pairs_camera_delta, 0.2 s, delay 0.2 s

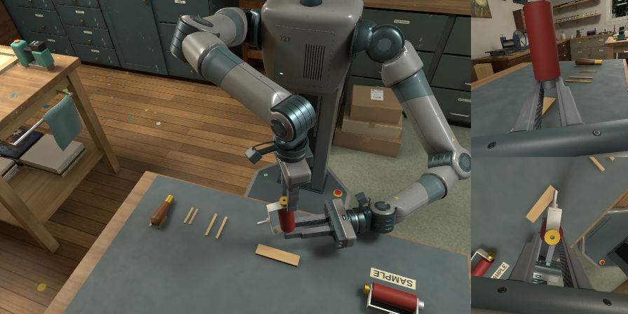R 131 104 851, 9 69 72, -19 -70 69, 32. L 142 198 951, -99 13 -2, -11 -72 69, 21. Camera 915, -7 -69 -72

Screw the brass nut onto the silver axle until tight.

R: position x=-2 y=-1 z=+0 rotation rx=-0.1 ry=-1.8 rz=-1.9 | L: position x=+0 y=-1 z=+0 rotation rx=+0.0 ry=-0.2 rz=+0.2 grip=-21
